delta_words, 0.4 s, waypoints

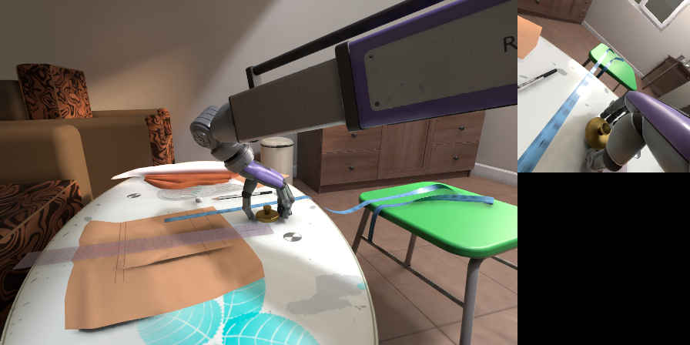R 15 268 584, 1 100 1, 97 -1 24, 56, tips 16 10 122, 21 80 123, 4 80 123, -12 81 120, -28 84 106. Camera 733, -1 29 96, 100 2 0

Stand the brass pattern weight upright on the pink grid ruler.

R right 1 down 2 tipright 1 close 19t499508500i500501500m500495500r500492500l500494502
